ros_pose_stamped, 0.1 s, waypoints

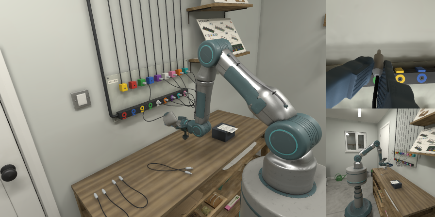R 678 -89 225, 99 -4 -13, 8 95 32, 11. Base. Camera -81 679 716, 67 -66 -35, -72 -69 -9
pose: {position: {x: 0.6777, y: -0.0888, z: 0.2250}, orientation: {x: 0.135, y: 0.740, z: 0.095, w: 0.652}}
gripper: {position: 0.0110}
base: {forward: 0.0000, left: 0.0000, turn_left: 0.000}

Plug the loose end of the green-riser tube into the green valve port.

pose: {position: {x: 0.7049, y: -0.0897, z: 0.2366}, orientation: {x: 0.132, y: 0.678, z: 0.094, w: 0.717}}
gripper: {position: 0.0000}
base: {forward: 0.0001, left: 0.0008, turn_left: 0.000}
